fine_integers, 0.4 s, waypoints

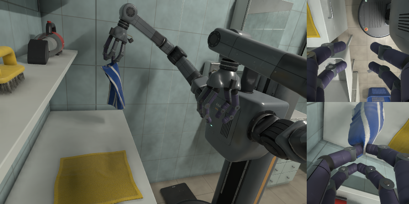R 598 -454 1299, 34 -1 -94, -36 92 -14, 0, tips 22 3 173, 22 22 174, -22 4 177, -22 -8 177. L 260 90 1188, 4 0 -100, -100 8 -4, 46, tips 22 32 176, 22 -32 176, -22 -32 176, -22 33 176. Camera 690 588 1445, -32 -88 -35, -95 30 11
59760,-45358,129892,-5544,27407,-1058,0,2167,336,17340,2211,2223,17382,-2211,416,17659,-2211,-825,17660,25973,9012,118757,-21108,22855,-447,4566,2206,3242,17565,2211,-3244,17620,-2211,-3249,17608,-2211,3264,17571

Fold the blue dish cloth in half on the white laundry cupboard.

59567,-44862,129914,-9668,26338,-1679,0,2199,2202,16152,2211,-766,16089,-2211,-3336,15271,-2211,2869,15368,25956,9011,118762,-21106,22853,-446,4605,2205,3285,17644,2211,-3234,17626,-2211,-3279,17626,-2211,3282,17556
